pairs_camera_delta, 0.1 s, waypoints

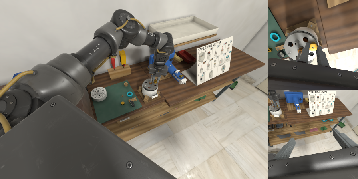R 535 125 248, 4 -30 95, 91 -38 -15, 110. L 150 -65 774, 0 62 78, 99 10 -8, 21. Base. Head 33 52. Camera 712, 0 -62 -78

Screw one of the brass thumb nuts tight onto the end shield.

R: position x=+0 y=+0 z=+0 | L: position x=+0 y=+0 z=+0 rotation rx=+0.0 ry=+31.2 rz=+39.6 grip=-21 | base forward=+0 left=+0 turn_left=+0.0 | head pan=-0.7 tilt=-0.1
